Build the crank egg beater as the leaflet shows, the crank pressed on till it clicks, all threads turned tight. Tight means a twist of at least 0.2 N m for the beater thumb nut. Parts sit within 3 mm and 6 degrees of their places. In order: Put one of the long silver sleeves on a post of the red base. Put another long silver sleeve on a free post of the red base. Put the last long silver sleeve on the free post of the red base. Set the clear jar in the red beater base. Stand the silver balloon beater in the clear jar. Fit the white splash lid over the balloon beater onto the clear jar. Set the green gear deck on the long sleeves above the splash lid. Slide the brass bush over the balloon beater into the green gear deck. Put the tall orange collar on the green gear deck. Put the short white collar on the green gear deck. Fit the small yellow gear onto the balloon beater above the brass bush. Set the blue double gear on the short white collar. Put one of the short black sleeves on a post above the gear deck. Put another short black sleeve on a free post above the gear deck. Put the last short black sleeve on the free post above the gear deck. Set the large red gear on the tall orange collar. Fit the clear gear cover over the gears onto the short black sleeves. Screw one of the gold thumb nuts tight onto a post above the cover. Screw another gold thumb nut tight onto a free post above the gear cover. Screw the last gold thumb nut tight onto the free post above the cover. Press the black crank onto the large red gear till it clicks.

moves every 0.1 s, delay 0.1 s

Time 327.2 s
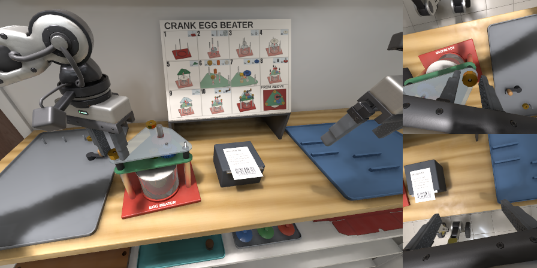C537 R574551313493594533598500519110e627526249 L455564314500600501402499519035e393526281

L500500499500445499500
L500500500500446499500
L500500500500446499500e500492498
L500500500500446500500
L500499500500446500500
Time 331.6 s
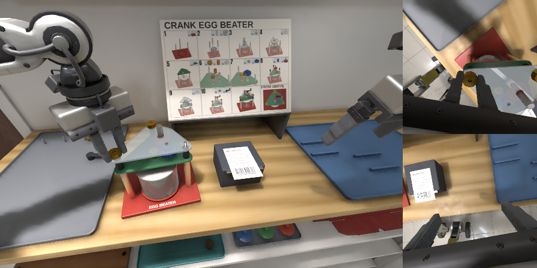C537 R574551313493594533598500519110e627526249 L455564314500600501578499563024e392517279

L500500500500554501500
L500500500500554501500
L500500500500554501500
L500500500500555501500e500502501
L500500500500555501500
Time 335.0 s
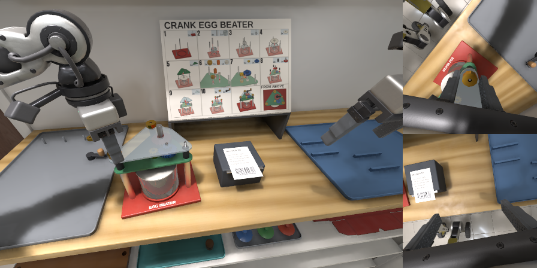C537 R574551313493594533598500519110e627526249 L455564314501600501439500579035e393528281

hold
L500501500500488500500
L500500499500466500500e498496498
L500500499500451500500
L500500500500447499500
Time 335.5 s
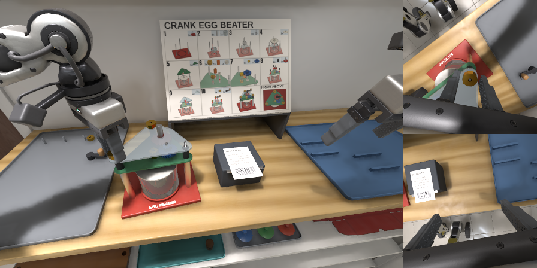C537 R574551313493594533598500519110e627526250 L455564314500600501417499555035e393526281

L500500500500446499500
L500500500500446499500e499494498
L500500500500446499500
L500500500500446499500
L500501500500446500500
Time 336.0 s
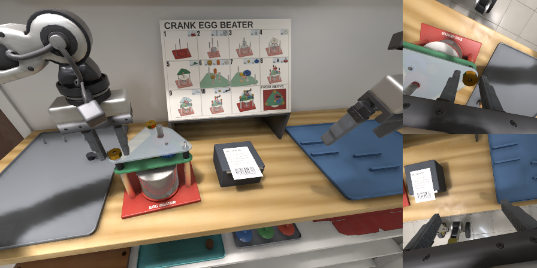C537 R574551313493594534598500519110e627526250 L455564314500600501409501459035e393524281

L500500500500446500500
L500499500500446499500e500492498
L500500500500445499500
L500500500500445499500
L500500500500446499500
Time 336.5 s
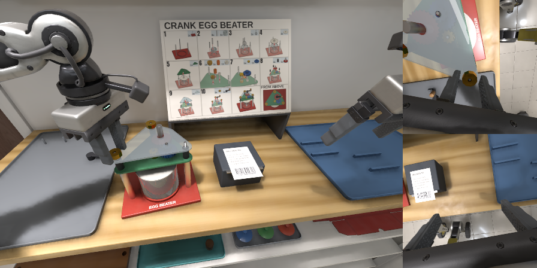C537 R574551313493594533598500519110e627526249 L455564314500600501497501400035e392522280

L500500500500446500500
L500500500500446500500
L500500500500446500500e500493498
L500500500500446499500
L500499500501446499500
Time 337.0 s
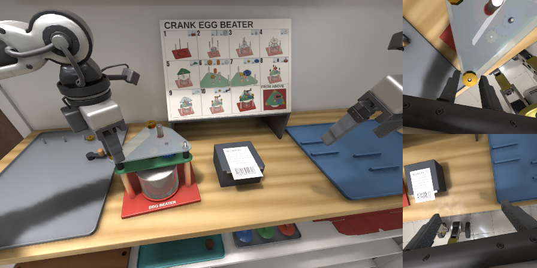C537 R574551313493594533598500519110e627526249 L455564314500600501576501436035e393519280

L500500500500446500500
L500500500500446500500
L500500500500446499500e500493498
L500500500500446499500
L500500500500446500500
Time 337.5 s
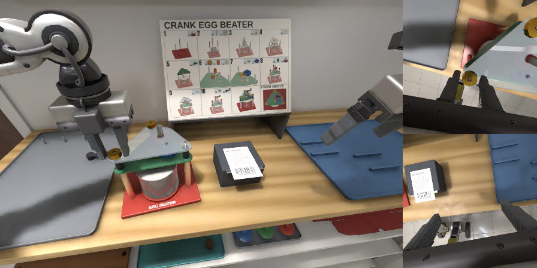C537 R574551313493594533598500519110e627527249 L455564314500600501595499530035e392517279

L500500500500446500500
L500500500500445499500
L500500500500445499500e500493497
L500500500500446500500
L500500500500458500500
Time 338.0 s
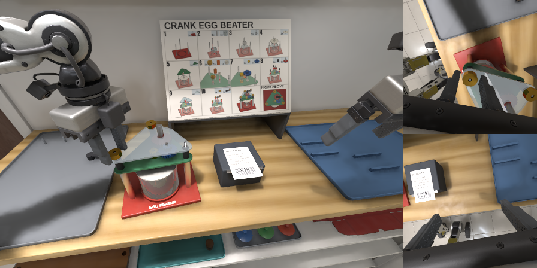C537 R574551313493594533598500519110e627526250 L455564314500600501515499599035e393513278

L500500500500480500500
L500500500500495500500
hold
hold
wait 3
L500501500
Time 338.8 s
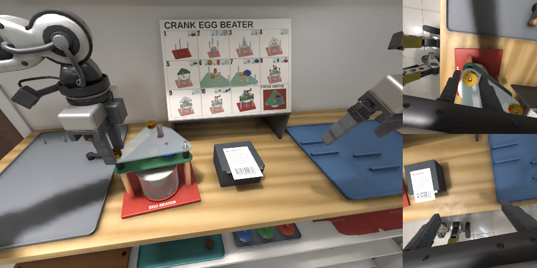C537 R574551313493594533598500519110e627526250 L455564314500600501497499600035e393513278

hold
hold
hold
L500500500500500500465
hold
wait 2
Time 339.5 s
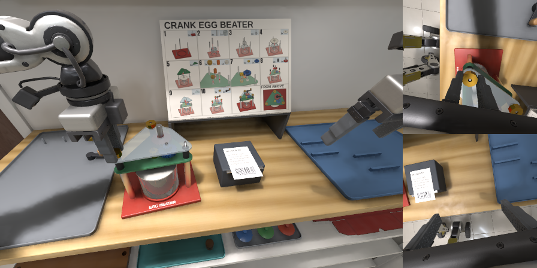C537 R574551313493594533598500519110e627526249 L455564314500600501497499600025e393513278

L500500500500512500500
L500500500500532500500
L500500500500547500500
L500500500500552500500e500503501
L500499500500553501500
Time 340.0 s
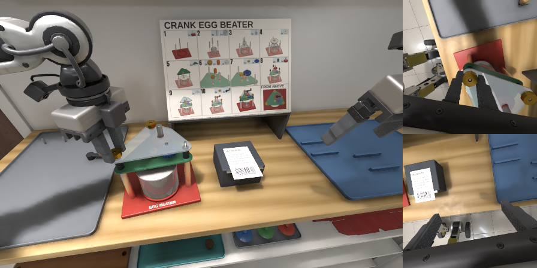C537 R574551313493594533598500519110e627526249 L455564314500600501546499589025e392515278

L500499500500553501500
L500499500500553501500
L500499501500553501500
L500499501500553501500
L500499501500552501500e500502501
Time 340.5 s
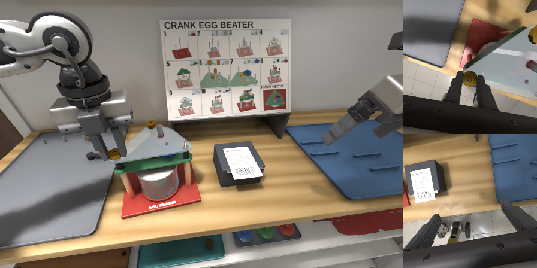C537 R574551313493594533598500519110e627526249 L455564314500600501598500520024e392518279

L500499501500552501500
L500499501500553501500
L500499501500553501500
L500499501501553501500e501501501
L500499500501553501500
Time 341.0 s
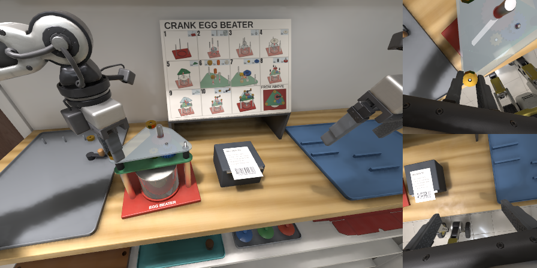C537 R574551313493594533598500519110e627526249 L455564314500600500564500423024e392520280

L501499500501553501500
L501499500500553501500
L501499500500553500500
L501499500500553500500
L501499500500553500500e501501501
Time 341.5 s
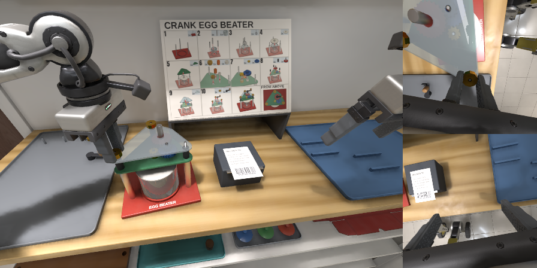C537 R574551313493594533598500519110e627526249 L455564314500600501481501402024e393523280

L501499500500553500500
L500499500500553501500
L500499500501546501500
L501499500500533500500
L500500500500487500500
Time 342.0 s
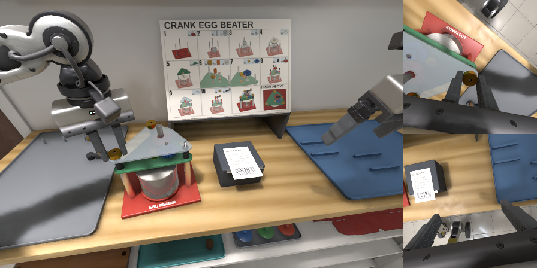C537 R574551313493594533598500519110e627526249 L455564314500600501410500455026e393524281

hold
L500500500500490500500
hold
hold
L500500500500510500500
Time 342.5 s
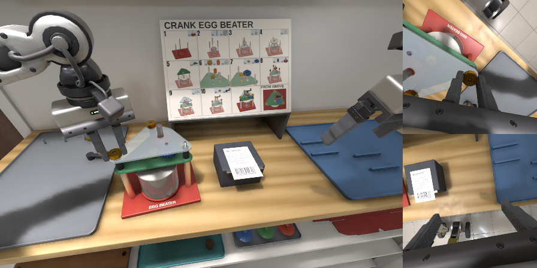C537 R574551313493594533598500519110e627526249 L455564314500600501416500445025e393524281

L500500500500518500500
L500500500500515500500
hold
hold
L500500499500501500510
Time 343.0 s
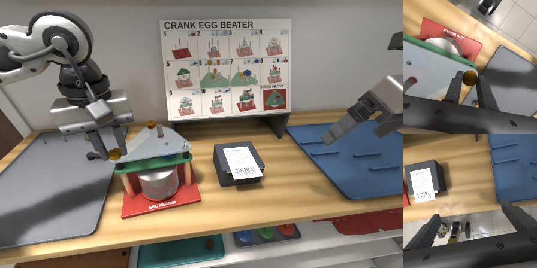C537 R574551313493594533598500519110e627526249 L455564314500600501408500460026e393525281

hold
hold
hold
L500499501
L500490501
L499481501499499500507
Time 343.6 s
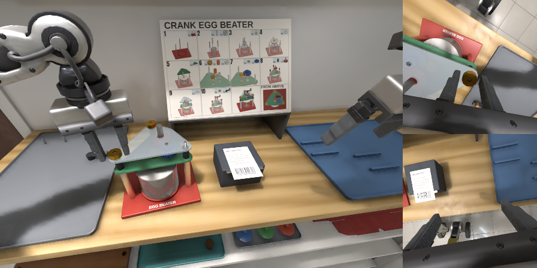C537 R574551313493594533598500519110e627526249 L455563314500600501408500460036e393524281

L496480503499494500500e501489499
L493485507499488499500e500484496
L488495512498478499500e497488494
L484503516497469498500e496497495
L483509519497466497500e494504495
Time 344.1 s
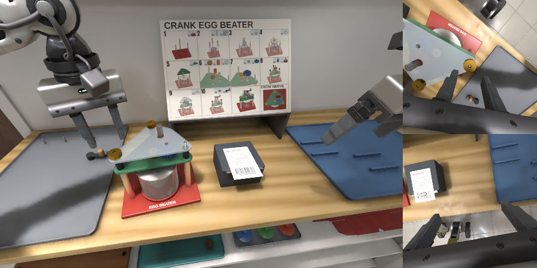C537 R574551313493594534598500519110e627526250 L451557318501600498421500439043e392519279

L482511520497466497500e494505495
L482511520498466497500
L482510520499465496500
L482510520499465496500
L482511520499466496500
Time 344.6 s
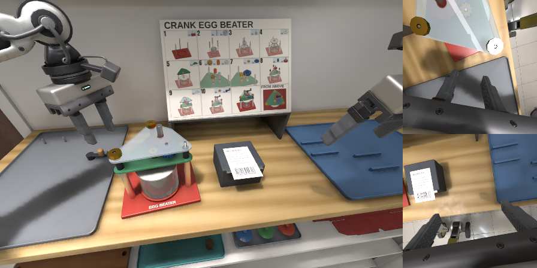C537 R574551313493594533598500519110e627526249 L442561328509600497468500405043e390522277

L483511521500466496500
L482510522501466496500
L482510522502466496500
L482510521502466496500
L481511521502465497500
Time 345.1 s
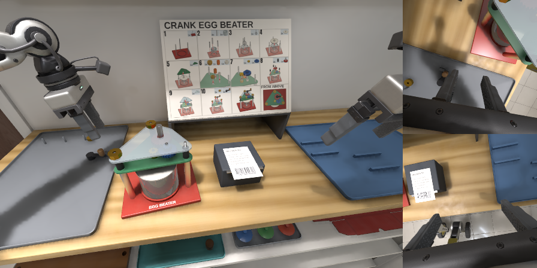C537 R574551313493594533598500519110e627526249 L433567339517598505531500405043e387525275

L481511522502465497500
L481510522503466497500
L480510522504466497500
L480510522504466498500
L480510522504465499500
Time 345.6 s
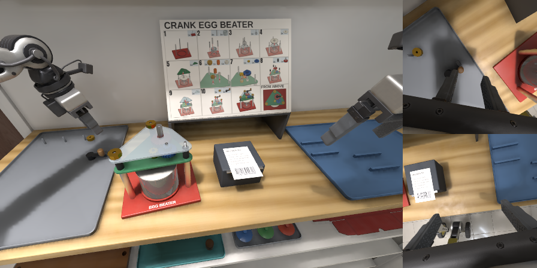C537 R574551313493594533598500519110e627526249 L422573351514597520582500443043e386528274

L480510521505465499500
L478510521505466499500
L478510521505466500500
L478510521504465501500
L479510520504465501500e513500515
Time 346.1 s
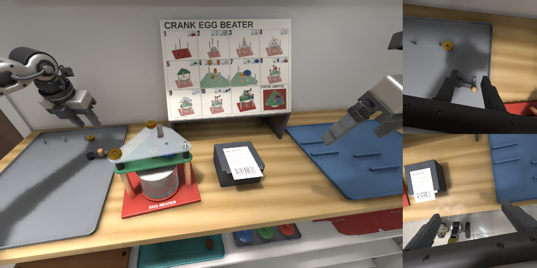C537 R574551313493594533598500519110e627526250 L410579364496594533599500511043e390530278

L478510520504465502500e516500516
L477510519505466503500e518501517
L478511518504466503500
L480511517504466503500
L483512514503469503500
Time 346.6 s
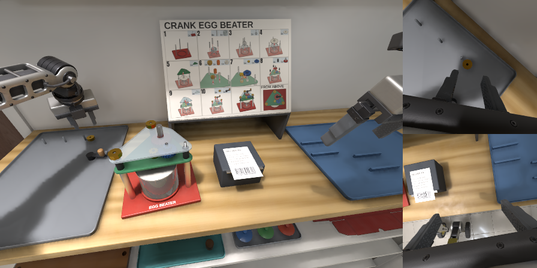C537 R574551313493594533598500519110e627526249 L399584373474592531577500564043e398531286

L488515509501481502500
L495517504
L498511501
L500504500
hold
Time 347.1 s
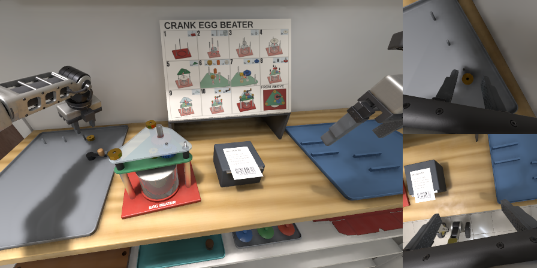C537 R574551313493594533598500519110e627526249 L393591378464590523555500584043e408535293

hold
L500506500501494501500
L500512499501489501500
L501518499500492500500
L500520500
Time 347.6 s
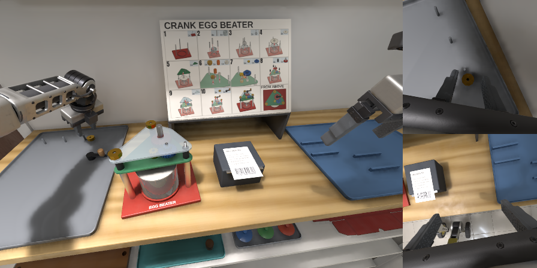C537 R574551313493594533598500519110e627526249 L393595377461590521547500588043e410536294

L500519500
L501516500
L500509500
hold
hold
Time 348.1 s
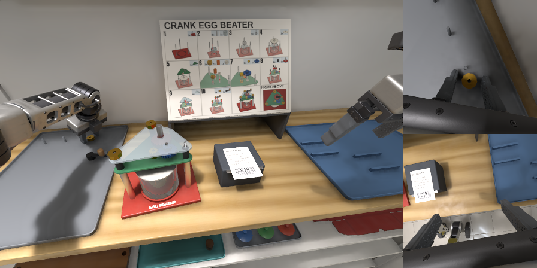C537 R574551313493594533598500519110e627526249 L393603377461590520546500589043e413541295

L500499500500500500460
L500499500500500500460
L500500500500500500472
hold
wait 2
L500490500
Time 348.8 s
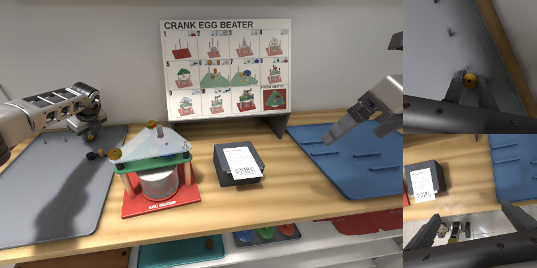C537 R574551313493594533598500519110e627526249 L393603377461590520546500589026e413541295

L501478500
L500464500
L502456499
L508452494
L516453488500502500500
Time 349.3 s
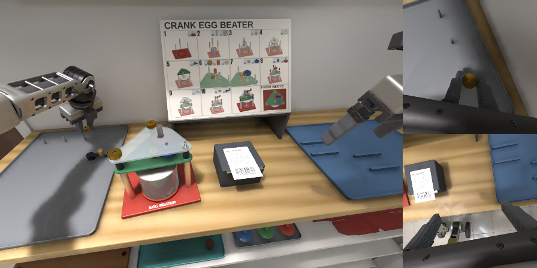C537 R574551313493594533598500519110e627526249 L394589377461590520546500589026e410534294

L526461482500508500500
L534471476500514500500
L539481471499515500500
L542488470499515500500
L544491470499514500500e488492488
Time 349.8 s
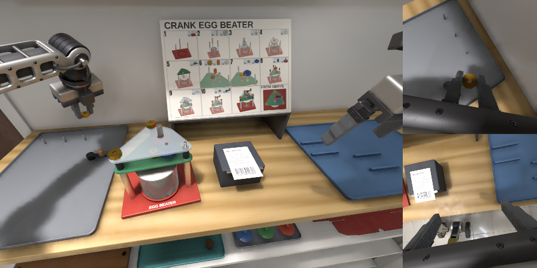C537 R574551313493594533598500519110e627526250 L409570367464589527560500580026e399524286

L544491469499514500500e491491490
L544491469499514500500
L544491469499515499500
L544491469499515499500
L544491469500514500500
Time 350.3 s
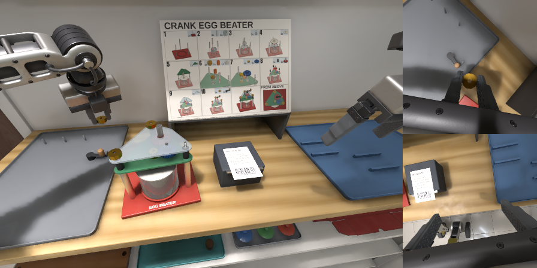C537 R574551313493594533598500519110e627526249 L432565350473589535579500561026e394521282

L545491469500514500500
L545492469499515500500
L545491470499515499500e512489507
L545491470499516499500
L545491472500517500500
